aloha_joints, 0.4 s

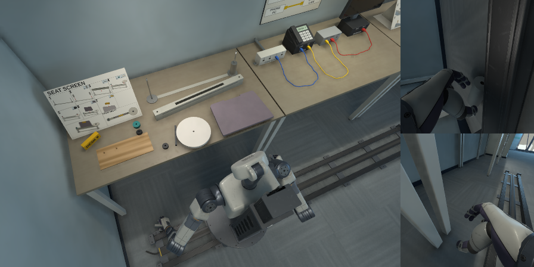R joints -54 14 19 130 -16 -49 105, 250 -432 286, 49 8 -87, 17 -99 0, 60, tips 15 9 124, 24 84 125, 7 84 125, -10 40 66, -21 40 59. L joints -30 44 -31 62 -99 -35 105, 185 550 44, 24 67 -70, -90 42 9, 54, tips 15 -12 124, 24 -82 126, 6 -81 125, -10 -40 66, -21 -39 60. Torso joints 232. Base. Camera -175 379 1962, 45 -20 -87, -40 -92 1
[-0.531, 0.775, -0.546, 1.080, -1.720, -0.616, 1.835, 0.56, 0.015, -0.012, 0.124, 0.024, -0.082, 0.126, 0.006, -0.081, 0.125, -0.010, -0.040, 0.066, -0.021, -0.039, 0.060, -0.946, 0.245, 0.325, 2.273, -0.286, -0.857, 1.826, 0.63, 0.015, 0.009, 0.124, 0.024, 0.084, 0.125, 0.007, 0.084, 0.125, -0.010, 0.040, 0.066, -0.021, 0.040, 0.059, 0.232, 0.000, 0.000, 0.000]

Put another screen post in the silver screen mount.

[-0.428, 0.746, -0.625, 0.922, -1.812, -0.629, 1.971, 0.56, 0.015, -0.012, 0.124, 0.024, -0.081, 0.126, 0.006, -0.081, 0.125, -0.010, -0.040, 0.067, -0.020, -0.039, 0.059, -0.946, 0.245, 0.325, 2.272, -0.286, -0.856, 1.826, 0.63, 0.015, 0.009, 0.124, 0.024, 0.085, 0.125, 0.007, 0.084, 0.125, -0.010, 0.040, 0.066, -0.022, 0.040, 0.059, 0.232, 0.000, 0.000, 0.000]
